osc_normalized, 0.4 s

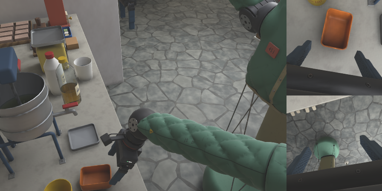R 668 -321 1211, 0 0 -100, 0 -100 0, 110. L 866 116 923, 48 -10 -87, -21 -98 0, 98. Camera 925 571 1593, -26 -72 -64, -94 35 -1

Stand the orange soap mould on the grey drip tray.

[-0.007, -0.002, 0.005, 0.000, 0.000, -0.002, -1.00, 0.091, -0.024, -0.064, -0.003, -0.012, 0.004, -0.78]
